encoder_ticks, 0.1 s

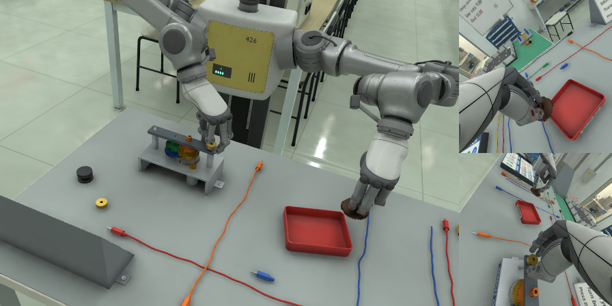R joints 120 46 -101 112 98 -34 33, 595 64 125, 0 -1 -100, 51 86 0, 28, tips 15 28 134, 26 72 135, 7 72 135, -11 44 71. L joints 67 83 -50 108 78 -70 38, 673 403 128, 0 0 -100, -100 10 0, 9, tips 16 -36 134, 26 -63 136, 7 -61 136, -11 -46 63. Torso joints 494. Camera 1286 244 648, -78 -15 -61, -27 96 11
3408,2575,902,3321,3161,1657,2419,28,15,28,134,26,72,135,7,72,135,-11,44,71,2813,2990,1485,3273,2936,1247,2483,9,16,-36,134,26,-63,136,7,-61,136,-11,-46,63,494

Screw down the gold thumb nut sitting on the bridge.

3291,2565,1071,3213,3387,1530,1970,28,15,29,134,26,72,135,7,72,135,-11,44,70,2814,2989,1484,3272,2936,1247,2483,0,16,-43,132,25,-58,135,7,-59,135,-11,-46,63,494
